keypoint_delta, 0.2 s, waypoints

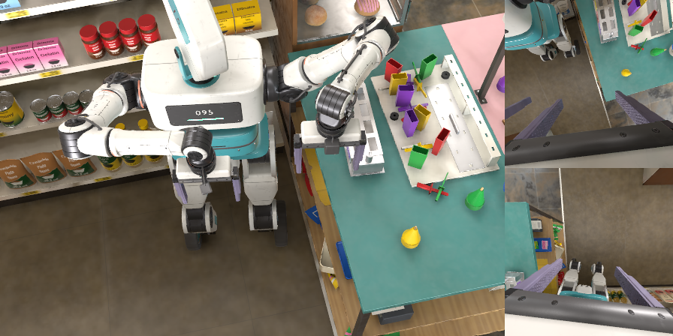R -187 1360 710, 0 100 0, -100 0 -2, 128. L 112 1249 730, 0 100 0, 100 0 3, 128. Base. Camera 1728, -5 86 50, 100 6 0

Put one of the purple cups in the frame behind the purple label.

R500501497500501501500500501 L501501497500500501500500501 B496500517
